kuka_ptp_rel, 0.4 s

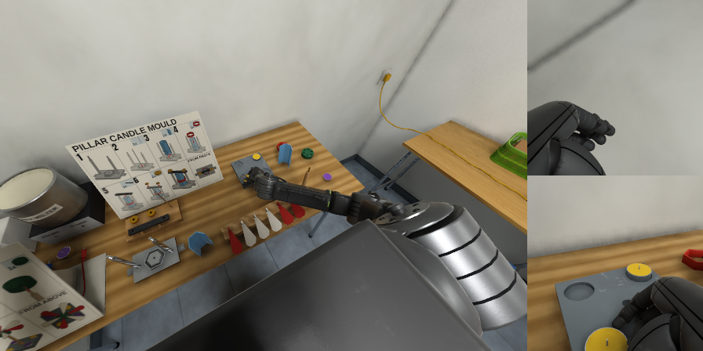R joints 18 37 -49 101 -8 -56 119, 540 -173 36, 44 44 -78, 71 -71 0, 30, tips 13 10 105, 12 69 106, 5 37 62, -8 34 55, -18 32 49. L joints 23 43 6 140 8 -74 136, 511 326 524, 91 -37 17, -39 -91 11, 81, tips 13 10 103, 18 -89 104, 3 -89 105, -11 -90 102, -24 -88 86. Torso joints 793. Base. Head -27 54. Camera 118 -33 654, 53 -27 -81, -46 -89 0

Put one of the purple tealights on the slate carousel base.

R: PTP_REL {A1 -0.10, A2 1.62, A3 0.96, A4 4.50, A5 1.72, A6 -3.51, A7 -0.86}
R: GRIP(35.1)
R: SET_thumb({thumb_x -0.5, thumb_y -4.3, thumb_z 0.1})
R: SET_index({index_x 1.0, index_y 3.2, index_z 0.0})
R: SET_little({little_x 0.0, little_y 0.9, little_z 0.5})
